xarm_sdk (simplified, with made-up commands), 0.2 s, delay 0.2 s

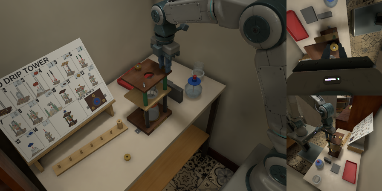R 570 -56 284, 0 0 -100, -99 12 0, 26. Camera 88 473 844, 54 -46 -70, -69 -72 -7
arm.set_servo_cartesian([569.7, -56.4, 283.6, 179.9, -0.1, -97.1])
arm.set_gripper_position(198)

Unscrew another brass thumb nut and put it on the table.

arm.set_servo_cartesian([568.9, -54.4, 283.5, 179.7, 0.3, -44.8])
arm.set_gripper_position(0)
